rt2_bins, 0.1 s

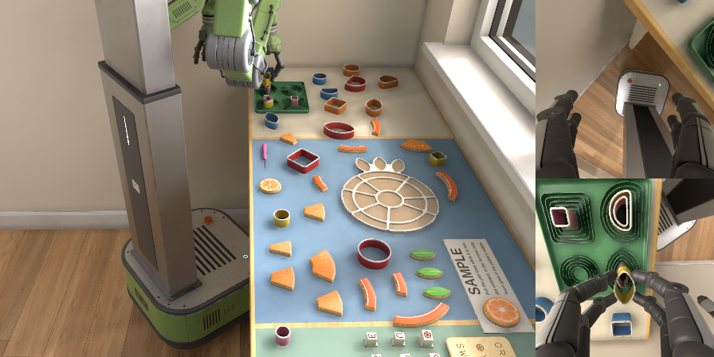R 347 23 62, 0 0 -100, -81 59 0, 18, tips 19 -17 146, 18 17 146, -18 18 146, -18 -18 146. L 239 186 67, 0 0 -100, 11 -99 0, 126, tips 18 74 147, 18 -74 147, -18 -74 147, -18 74 147. Base. Camera -647 -1241 825, 50 63 -60, 79 -61 2

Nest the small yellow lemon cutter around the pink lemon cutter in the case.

0 128 127 127 128 128 128 224 128 128 128 128 128 128 128 128 128 128 128 128 128 128 128 128 128 128 0 128 128 128 128 128 128 128 128 128 128 128 128 128 128 128
